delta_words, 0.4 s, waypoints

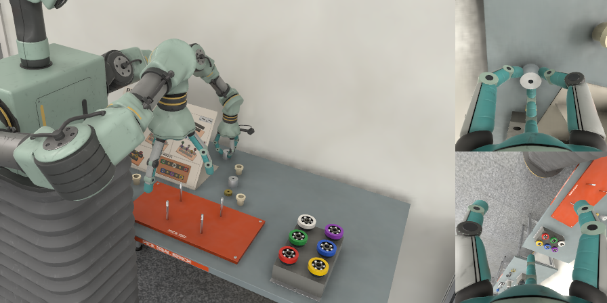R -87 526 790, 0 100 0, 47 0 88, 142, tips 0 -82 147, 71 41 147, -71 41 147. L 60 943 1555, 0 100 0, 31 0 -95, 30, tips 0 22 146, 21 -12 146, -20 -11 145. Base. Camera 971, 3 52 86, 100 -6 0

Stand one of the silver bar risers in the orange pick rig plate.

R right 0 L right 1 up 23 near 3 close 14t500493497i491505496m508505496 B500500499
